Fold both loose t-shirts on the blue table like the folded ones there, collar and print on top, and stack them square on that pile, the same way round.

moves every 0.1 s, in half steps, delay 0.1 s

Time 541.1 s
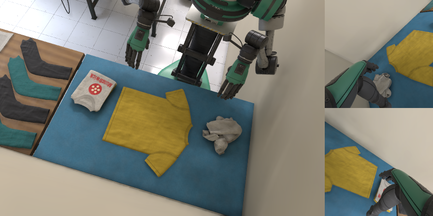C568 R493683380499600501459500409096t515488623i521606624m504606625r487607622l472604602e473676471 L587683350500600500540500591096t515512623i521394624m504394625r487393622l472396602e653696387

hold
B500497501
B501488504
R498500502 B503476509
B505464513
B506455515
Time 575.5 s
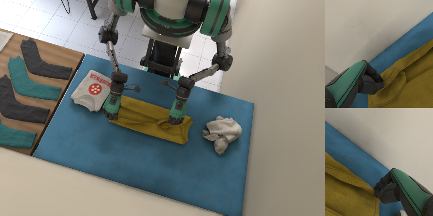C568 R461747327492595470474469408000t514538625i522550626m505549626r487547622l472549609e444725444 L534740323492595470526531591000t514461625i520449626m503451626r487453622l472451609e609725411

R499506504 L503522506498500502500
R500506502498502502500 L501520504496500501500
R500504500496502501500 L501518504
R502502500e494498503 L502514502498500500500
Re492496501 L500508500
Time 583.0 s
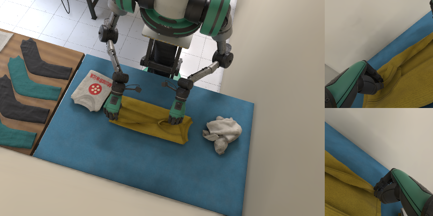C568 R461749328490594467474466410000t514538625i522550626m505549626r487547622l472549609e444725446 L534746324491594467526534591000t514461625i520449626m503451626r487453622l472451609e610726415

R500498502504498499500t501493499i500514501m499513500r499521502l498516501 L502500500504500499500t501507499i501488501m500485501r499479502l498484501
R500498502504500499500t501482500i500524500m500523500r499527501l500523500 L502500502504500499500t501519500i500478500m500474502r499478501l499477500
R500500502506500499500t501479501i499523499m501518500r501518499 L500498502504500499500t501522500i499477499m500479500r501481499l501483499
R502500502506500499500t500486501m501514500 L500498502506500499500t500515500i500486499m501488498
R501498504504500499500t500495500i500505500r501503499l501506499 L501500504506500499500t500505499l502494499
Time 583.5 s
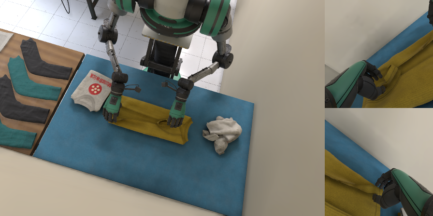C568 R461749328492595471474470408030t515524625i521570626m504568626r486572623l472571610e443725444 L534746325492595471526530592031t515476625i521430626m503429627r487430623l471429610e610726414

R501498504504500499500 L501500504504500499500t500501500l501496500
R501498506506500499500 L501500504504500499500
R501498504506500499500l500501500 L501500504506500499500
R501498504504500499500 L501500506506500499500
R501500506505500497500 L501500506504500499500
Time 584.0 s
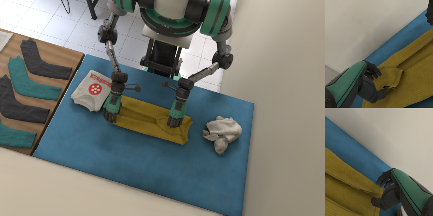C568 R461748330493597476474475407041t515519625i521575626m504575626r487575622l472577609e443724443 L535746326493597476526525593041t515481624i521425625m504425625r488425622l473423609e609725413

R503500506505500497500 L501500506504500499500
R501498506506500499500 L503500506506500497500
R503498508506500499500 L503498508506500497500
R503500508506500499500 L503498510506500499500
R503500510508500499500 L504500515506500499500
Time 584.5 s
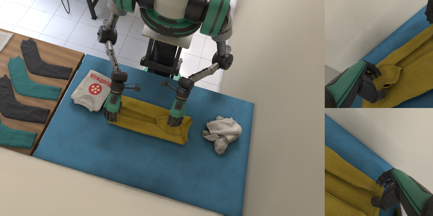C568 R462748332495598481473480406041t515519625i521575626m504575626r487575622l472577609e443724443 L535746328495598481527520594041t515481624i521425625m504425625r488425622l473423609e609725412

R502498512508500497500 L505500519508500497500
R504498513508500497500 L505500521508500497500
R504498515508500499500 L507500523508500497500
R506498515508500499500 L507500525508500499500
R504498517508500497500 L507500525508500499500
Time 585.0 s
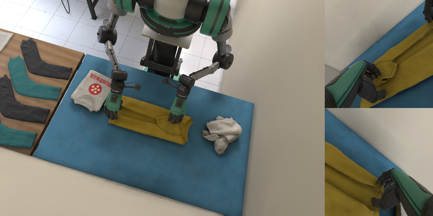C568 R463748335496599488473487405041t515519625i521575626m504575626r487575622l472577609e443724442 L537746333497599488527513595041t515481624i521425625m504425625r488425622l473423609e610725413

R504498517506500497500 L507500525508500497500
R503498519506500497500 L507500523508500497500
R505500519508500497500 L505500521506500497500
R506500517508500499500 L504500517506500497500
R506498515508500499500 L504502513508500497500
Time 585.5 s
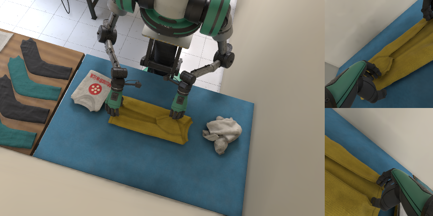C568 R464748341499600496472496404041t515519625i521575626m504575626r487575622l472577609e442724443 L539747340499600495527505596041t515481624i521425625m504425625r488425622l473423609e612725415

R504498513508498497500 L503500508508502499500
R504496513504494499500 L503496506504506499500
R506492513502490500500 L503492505502510500500
R510486514500488500500 L506486503500510500500
R512480512500488500500 L508482501500512500500
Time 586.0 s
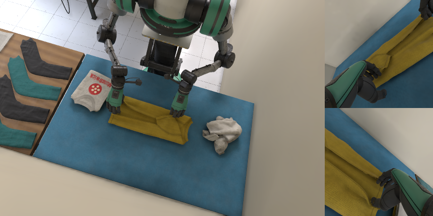C568 R466747344500600500477500403041t515519625i521575626m504575626r487575622l472577609e441724444 L540746342500600500532500595041t515481624i521425625m504425625r488425622l473423609e613724414

R515476510500488500500 L508476499500512500500
R515470508500488500500 L510472497500512500500
R517466508500490500500 L512468498500512500500
R519464509500490500500 L514466498500512500500
R523462507500488500500 L516462498500510500500
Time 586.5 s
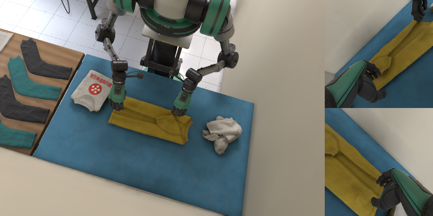C568 R470739347500600500487500401041t515519625i521575626m504575626r487575622l472577609e440723442 L543739342500600500542500591041t515481624i521425625m504425625r488425622l473423609e617721411

R523458507500488500500 L516460498500510500500
R523458505500488500500 L515458496500512500500
R522460505500488500500 L515460496500512500500
R514474504 L510476497
hold
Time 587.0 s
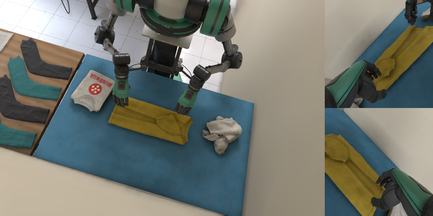C568 R475730348500600500498500400041t515519625i521575626m504575626r487575622l472577609e440721438 L546729341500600499551500586041t515481624i521425625m504425625r488425622l473423609e620718408

hold
hold
R510500497500496500500 L499498494500504500500
R521500497500492500500 L500498488500508500500
R527500496500488500500 L502500484500512500500
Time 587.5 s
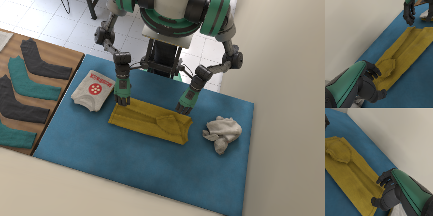C568 R478728348500600500501500400041t515519625i521575626m504575626r487575622l472577609e441721436 L547728340500600500554500584041t515481624i521425625m504425625r488425622l473423609e620718406

R529498496500488500500 L502500484500512500500
R531498494500486500500 L501498482500514500500
R533500495500486500500 L501498480500516500500
R535500493500484500500 L501500480500516500500
R537500493500484500500 L501500478500516500500
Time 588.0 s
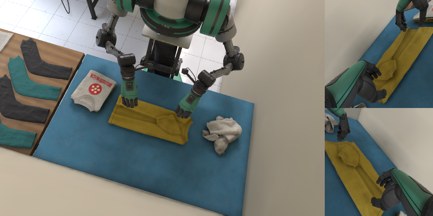C568 R487728346500600500514500401041t515519625i521575626m504575626r487575622l472577609e443721432 L547728335500600500565500576041t515481624i521425625m504425625r488425622l473423609e621716403

R541498494500482500500 L501500478500518500500
R541500494500482500500 L501500476500518502500
R544498492500480498500 L501500476500520502500
R546500492500480498500 L501498476500520500500
R546500492498480500500 L502498474500520500500
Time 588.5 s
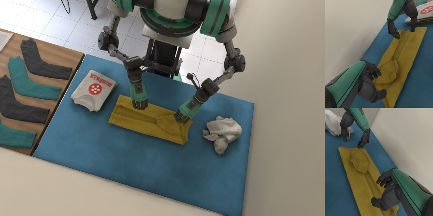C568 R498728344500600500531500405041t515519625i521575626m504575626r487575622l472577609e447720427 L547728329500600500577500563041t515481624i521425625m504425625r488425622l473423609e621713397

R546500492498478500500 L502500474500522500500
R546498490500478500500 L502500474500522500500
R548500491500478500500 L499500476500522500500
R548500491500478500500 L499500476500522500500
R549500493500476498500e506484471 L502500474498524500500
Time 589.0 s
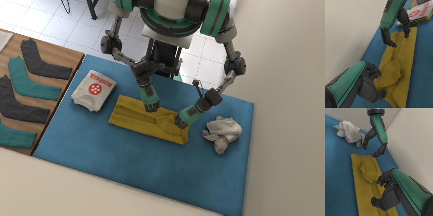C568 R510729342499600500548500412041t515519625i521575626m504575626r487575622l472577609e451719422 L547729322500600500588500548041t515481624i521425625m504425625r488425622l473423609e619711392

R550500491498476498500e495476467 L502500474498524500500
R548500491498478500500e493472465 L499500476500524500500
R546500490500478500500e499472465 L499500476500522502500
R546500490500476498500e510478469 L499502476500522502500
R546500490500476498500 L499502478500524500500
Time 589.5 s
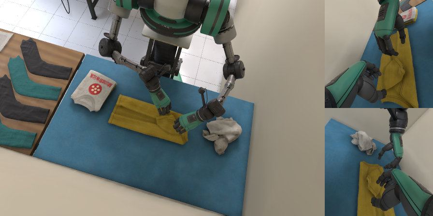C568 R523729339499600500566500425041t515519625i521575626m504575626r487575622l472577609e451713413 L547729315500600500596500527041t515481624i521425625m504425625r488425622l473423609e615709385

R546500492500478500500 L499500478500524500500
R546500492500478500500 L501502478500522500500
R544500490500478500500 L501502480500522500500
R542502490498478498500 L499506482500520500500
R542500492498478498500 L499508482500516500500
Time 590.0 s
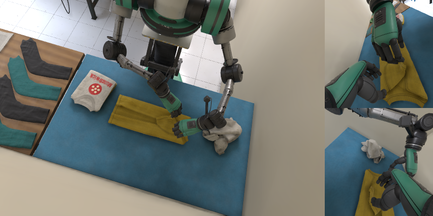C568 R535729336499600500581501441041t515519625i521575626m504575626r487575622l472577609e458709406 L547730310500600500600500506041t515481624i521425625m504425625r488425622l473423609e610706378

R540504491500480500500 L499514482500516500500
R538508491500484500500 L499518482498516500500
R537516493500486500500e519484482 L500522484498516500500
R535522493498486500500e511478481 L500526486500514500500
R531528492498486500500e509476481 L498526486500514500500
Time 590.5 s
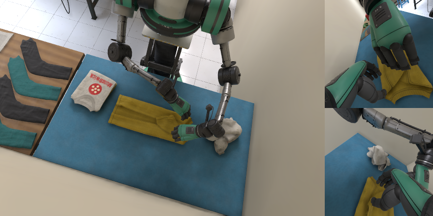C568 R546733334499600500590501457041t515519625i521575626m504575626r487575622l472577609e466704399 L547736304500600500599500489041t515481624i521425625m504425625r488425622l473423609e604703372

R531530492500486498500e512478484 L498526488500514500500
R529532494500488498500e514480484 L498526488500512500500
R527532496500488500500e514480486 L500524488498510500500
R525528495500488500500e516480488 L499522490498510500500
R521528495500490498500e516482488 L499522494500510500500
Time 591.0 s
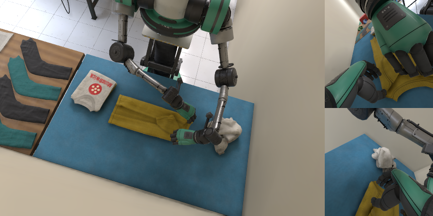C568 R553741332499600500594501467041t515519625i521575626m504575626r487575622l472577609e469699396 L546742301500600500598500479041t515481624i521425625m504425625r488425622l473423609e600702370

R519524495498492498500e516486490 L499516494500510500500
R515520496498494500500e515490494 L499514494500508500500
R510510499500496500500 L501508496
hold
L500500500
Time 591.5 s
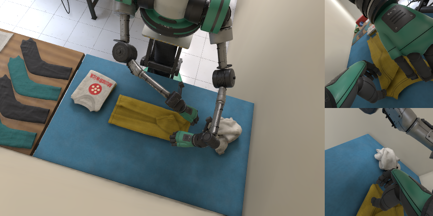C568 R557746331500600500596500473041t515519625i521575626m504575626r487575622l472577609e474695394 L546746300500600500596501473041t515481624i521425625m504425625r488425622l473423609e596700367

hold
R498500500
R498504500 L500502500
R500508500e496494497 L500506500
R500510500e495492495 L500510500
R498510500e495492495 L500510500
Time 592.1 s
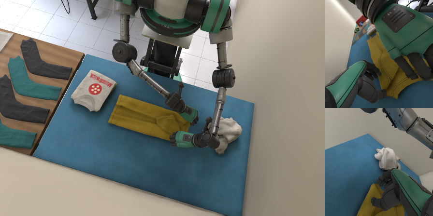C568 R557747331500600500596500473041t515519625i521575626m504575626r487575622l472577609e473695393 L546746300500600500596500473041t515481624i521425625m504425625r488425622l473423609e596700367

R498514502e496496497 L500512502
R498514502e498496498 L498512502
R498514500e498496498 L498514500
R498514500e498496498 L498512500
R498514500e498496498 L498512500
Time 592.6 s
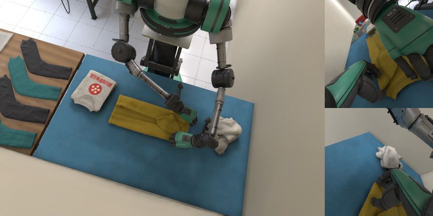C568 R556751331500600500596500473041t515519625i521575626m504575626r487575622l472577609e472693392 L546750300500600500596500473041t515481624i521425625m504425625r488425622l473423609e595701367

R498514502e500496498 L500510500
R500510502e500496498 L500508500
R500508500e498494498 L500506502
L500506502
R498506500t500501500
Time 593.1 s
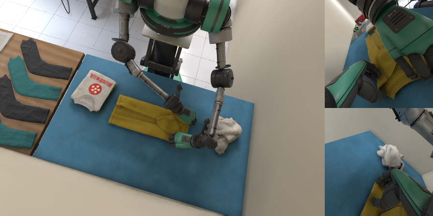C568 R556753331500600500596500472041t515519625i521575626m504575626r487575622l472577609e472692392 L546752300499600500596501473041t515481624i521426625m504426625r488425622l473423609e594701368

Lm499500501
hold
Rt500503500i500496500m500496500r500496499l500497500 Lt500497500i500502500m500502501r500503500l500502500
R498506502t500505500i500494500m500494500r500494499l500494500 L498504500t500495500i500505500m500505500r500506500l500504500
R496506501i500494500m500494500 L496504499t500495500m500505500l500504500
R494506501t500505500i500494500m500494500r500495500l500495500 L496504499t500495500i500505500m500505500r500506500l500504500
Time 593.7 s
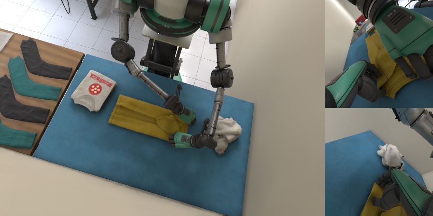C568 R556753331500600500596500472034t515521625i521570626m504570626r487571621l472573609e472692392 L545752300499600500596501473034t515478624i521429625m504429625r488430622l473426609e594701368

R494506501t500505500i500494500m500494500r500496500l500495500 L498504500t500496500i500505500m500505500r500506500l500505500
R496506501t500505500i500494500m500494500r500496500l500495500 L498504502t500496500m500505500r500506500l500505500
R494506501t500505500i500493500m500494500r500496500l500495500 L498504502t500496500i500505500m500505500r500506500l500505500
R494506501t500506500i500493500m500494500r500496500l500495500 L498504502500500498500t500495500i500505500m500505500r500506500l500505500
R494506501t500506499i500493499m500494499r500496500l500495500 L496504501t499495500i500505500m500505500r500506500l500505500
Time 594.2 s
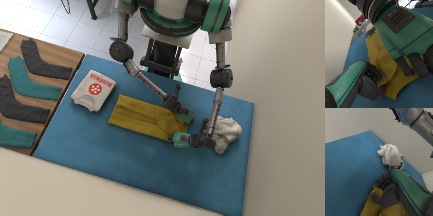C568 R554753332500600500596500473018t515527625i521561626m504561626r487564621l472564609e470692392 L543752300499600500596501473020t516471625i521436625m504436625r488440622l473434609e593702368

R494506501t500506500i500492499m500493499r500496500l500495500 L496504499t499495500i500505500m500505500r500506500l500506500
R494506501t500506500i500493500m500494500r500496500l500495500e492494499 L498504500t500495500i500505500m500505500r500506500l500506500
R496506501i500494500m500495500r500496500l501495500e490490497 L498504502t500495500i500505500m500505500r500506499l500506500
R494506501t500507500i500493499m500494500r500496500l501495500e490492497 L496504501t500495500i500505500m500505500r500506499l500506500
R494506501t500506499i500493498m500493499r500496500l500495500 L496504501t500495500i500506500m500505500r500506500l500506500
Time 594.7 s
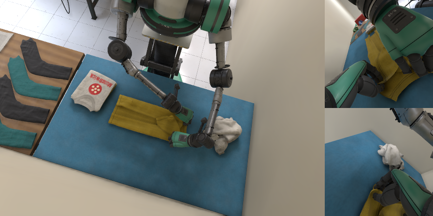C568 R553753332500600500596500473006t515532625i522552626m504554626r487558621l473556609e468690391 L542752301500600500596500473005t515464625i521443626m504444625r487449621l472443610e593702368

R494508501t500502499m500493499r500496500l500495500 L498504500t500495500i500505500m500505500l500506500
R494508501t500509498i499494498m500497498r500492500l500494500 Lt500494500i500506500m500505500l500506500
Rt501517495i498491497m500496497r500492500 L500506500t500492500i500507499m500505500
Rt502524492i498487495m500494496 Lt500494499i500507498m500506499
Rt502524491 L502506500t500490497m500503499
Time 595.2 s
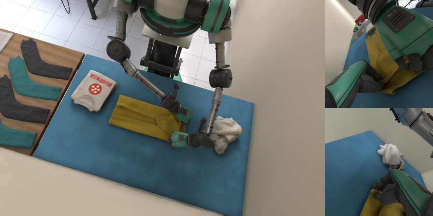C568 R552753332500600500596500472003t515534625i522551626m504551626r487549622l472549609e467690391 L541752301500600500596500473000t515462627i522448626m504448626r487453622l472451610e593702368

Rt502524491i498486494 Lt502480493i499510496m501507497
Rt502525491 Lt503471490i498513494m501508496
Lt503469489i498514494m501509496
hold
hold
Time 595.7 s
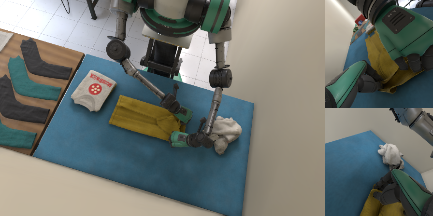C568 R552753332500600500596500472002t515535625i523552626m503551626r487547621l472549609e467690391 L541752301500600500596500473000t514463626i520450625m504449626r487453622l472451610e593702368

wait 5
R500506500 L502504500
R500500502 L502498500
R500492502 L502492500
R498486502500500498500 L500486500500500498500
R496480501 L498480500
R496476501498500498500 L496476501
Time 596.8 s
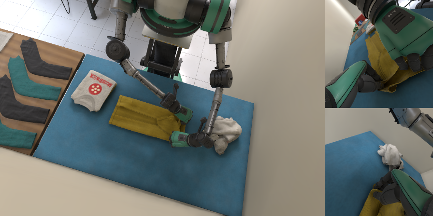C568 R552752332501600500596499472002t515535625i523552626m503551626r487547621l472549609e466690391 L542751301500600500596500473000t513463626i518450625m504449626r487453622l472451610e593702368

R496476501 L494474503
R494474503500500498500 L492474503498500498500
R490472503500500498500 L492474503
R487472504 L490472503500500498500
R485472506500500498500 L487470504
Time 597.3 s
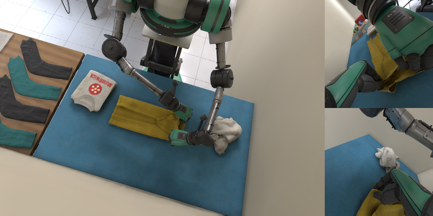C568 R550745333502600499596498472002t515535625i523552626m503551626r487547621l472549609e462688391 L540744301502600499596498473000t513463626i518450625m504449626r487453622l472451610e594701367

R483470506 L483470506
R481468505499500496500 L481470507500500498500
R477468507e467486503 L477468507
R475468509e465484505 L473468508498500498500
R472468510500498498500e467488507 L470468510
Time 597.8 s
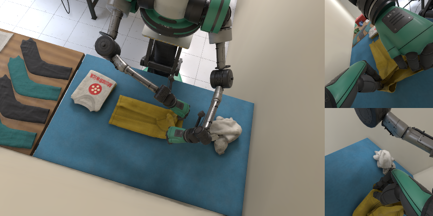C568 R545736334505600498596495472002t515535625i523552626m503551626r487547621l472549609e453685392 L535735303503600499596497473000t513463626i518450625m504449626r487453622l472451610e592699366

R468470510501498496500e464492509 L468470510500500498500
R464470511 L466470509
R462472513500500498500 L464472511500500498500
R460472513498500498500 L460472513
R456474512499500496500 L456474514498500498500
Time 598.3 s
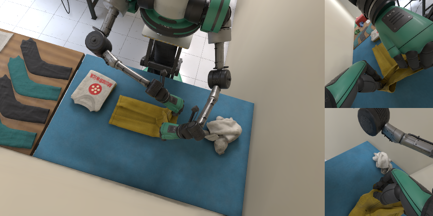C568 R537729337507600498596492473002t515535625i523552626m503551626r487547621l472549609e444683395 L527728305505600499596495473000t513463626i518450625m504449626r487453622l472451610e589698364

R454476514 L456476514
R453480516500500498500 L454478514500500498500
R451480515501500496500 L452480513500500498500
R449484515501500496500 L449482515
R447486515e457494532 L449486515498500498500
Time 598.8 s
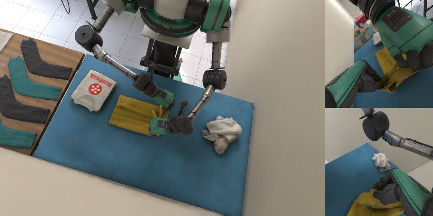C568 R524722340511599497596489473002t515535625i523552626m503551626r487547621l472549609e433682401 L514721309507600498596493473000t513463626i518450625m504449626r487453622l472451610e582696363

R447488515498500498500e459492533 L449488515
R447492515499500496500e461496535 L447492515500500498500
R447496517 L447496517500500498500e475484494
R447498515500500498500 L447498515e481480491
R449502515500498498500 L451502515498500498500e477484495
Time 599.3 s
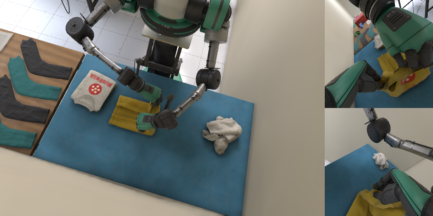C568 R510720345514599496595486472002t515535625i523552626m503551626r487547621l472549609e422681411 L500719313509600498596491473000t513463626i518450625m504449626r487453622l472451610e573693362

R451506515501500496500 L453506516
R452506513499500496500 L452506513
R454512514 L454510514500500498500
R456514514500500498500 L456512514
R458516512501500496500 L460516513498500498500
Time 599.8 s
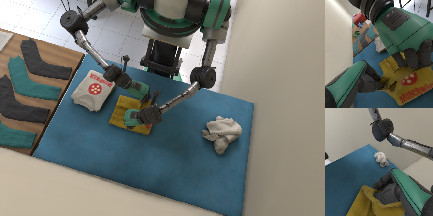C568 R497722349516599495595483473001t515535625i523552626m503551626r487547621l472549609e415682421 L488721317511599497596488473000t513463626i518450625m504449626r487453622l472451610e565690361

R462516511 L464518511
R464518509498500498500 L466520509
R468520510498500498500 L468520510
R471524508500500498500 L471522508498500498500
R473524508500500498500 L473522508
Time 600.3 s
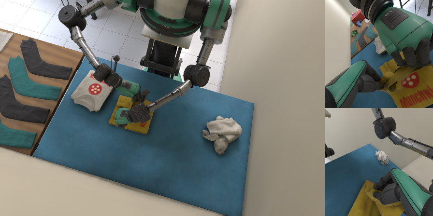C568 R487726352519598494594480473001t515535625i523552626m503551626r487547621l472549609e411683429 L478726320512599497595487473000t513463626i518450625m504449626r487453622l472451610e558689363

R477524507498500498500 L477524509e484494500
R481524505499500496500 L481524505500500498500e490488499
R483524504 L483524504e490488499
R485526504500500498500 L485524504e490490501
R487524504 L487524504498500500500e492494501
